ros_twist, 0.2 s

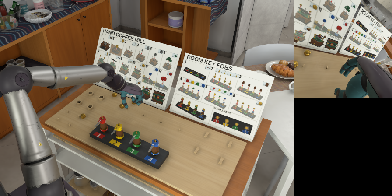R 576 153 961, -1 -1 -100, 95 -32 -1, 39, tips 15 20 125, 23 74 126, 6 75 125, -11 40 66, -21 39 60. Base. Camera -104 -610 1783, 56 55 -61, 69 -72 -1

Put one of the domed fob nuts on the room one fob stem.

twist: {linear: {x: 0.078, y: 0.207, z: -0.047}, angular: {x: 0.00, y: -0.01, z: 0.96}}
gripper: {position: 0.032}
thumb: {thumb_x: 0.000, thumb_y: -0.025, thumb_z: 0.005}
index: {index_x: 0.000, index_y: -0.001, index_z: 0.000}
middle: {middle_x: 0.000, middle_y: -0.003, middle_z: 0.001}
ring: {ring_x: 0.006, ring_y: -0.001, ring_z: 0.000}
little: {little_x: 0.003, little_y: 0.003, little_z: 0.002}
cmd_vel: {linear: {x: 0.000, y: 0.000}, angular: {z: 0.00}}
